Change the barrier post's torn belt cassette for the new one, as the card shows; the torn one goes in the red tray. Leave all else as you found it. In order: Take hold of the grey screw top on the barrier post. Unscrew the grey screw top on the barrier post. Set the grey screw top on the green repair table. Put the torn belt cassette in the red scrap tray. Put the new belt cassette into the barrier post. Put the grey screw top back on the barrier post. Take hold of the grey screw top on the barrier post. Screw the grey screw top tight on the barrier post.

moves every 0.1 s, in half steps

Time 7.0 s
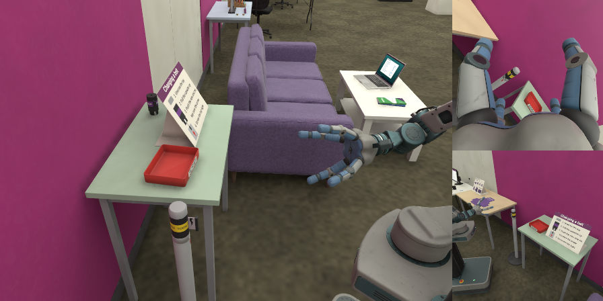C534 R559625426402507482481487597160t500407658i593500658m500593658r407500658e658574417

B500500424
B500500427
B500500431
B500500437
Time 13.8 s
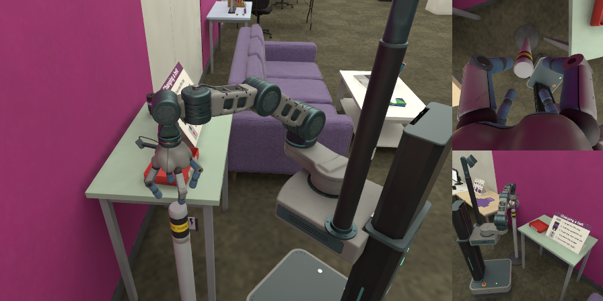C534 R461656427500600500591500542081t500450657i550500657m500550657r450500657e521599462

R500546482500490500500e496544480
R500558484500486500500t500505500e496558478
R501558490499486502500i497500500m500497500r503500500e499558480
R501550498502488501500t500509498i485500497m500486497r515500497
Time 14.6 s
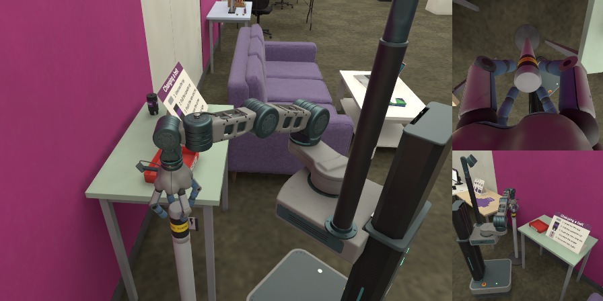C534 R461671424500600501585500552066t500457658i542500657m500542657r457500657e520614457

Rt500506500i494500500m500494500r506500500
Rt500503499i495500499m500495499r505500499
Rt500513496i480500494m500480494r520500494
Rt500505500i495500500m500496500r505500500
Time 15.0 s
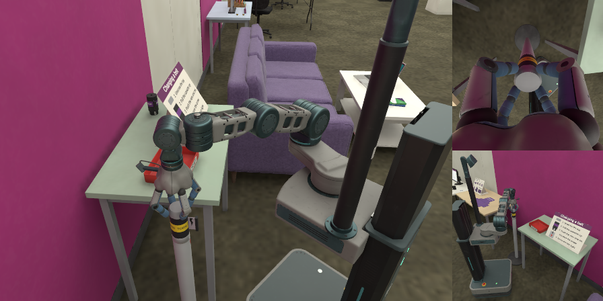C534 R461671424500600501585500552051t500465656i535500656m500535656r465500656e521614457

Ri503500501m500503501r497500501
Rt500505498i488500496m500487496r512500496
Rt500517492i469500486m500468486r531500486
Rt500527486i456500474m500455474r544500475
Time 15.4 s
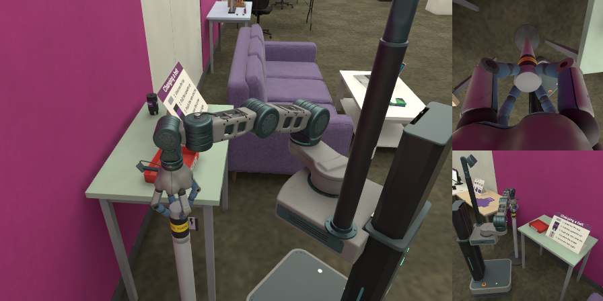C534 R461671424500600501585500552048t500467656i534500656m500534657r466500656e521614457

Rm500456474r542500475
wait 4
R500496500
hold
hold
R500496500499476502500
R500496500499448502500
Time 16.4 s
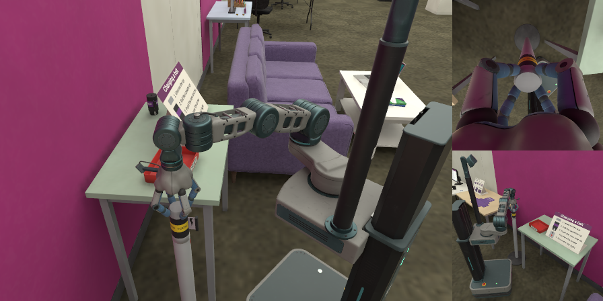C534 R461671424500600501582500558047t500467655i533500656m500534657r467500656e521614458

R500496500499418502500
R500496500498396499500
R499494502498384499500
R499496502497384500500t500525488i458501474m501457473r541501476
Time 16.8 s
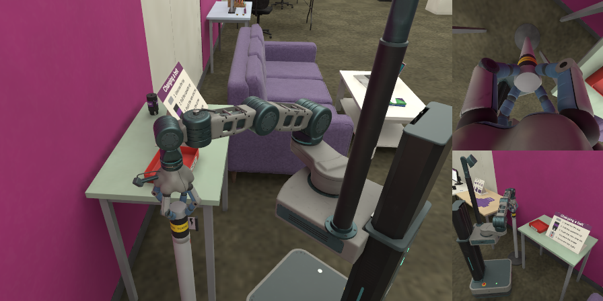C534 R461671424500600501523499597047t500468655i533500656m500534657r467500656e521614461

R500496503497390500500
R499494502499394502500
R499494502500392500500e490492518
R499494502500388500500
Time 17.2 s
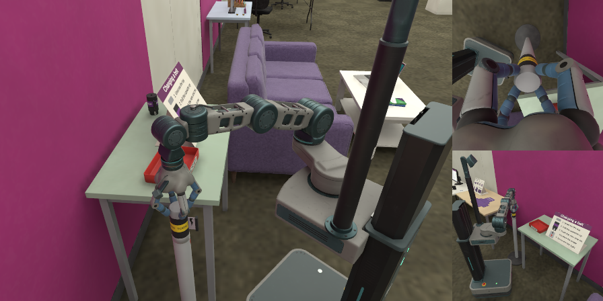C534 R461671424500600500445500583047t500467655i533500656m500534656r467500656e520616464

R499496502500386500500i458501474m501457474r541501476
R499496502498384499500i458501474m501457473r541501476
R497494500498382499500i458501474m501457473r541501476
R497494500498382499500i458501474m501457473r541501476
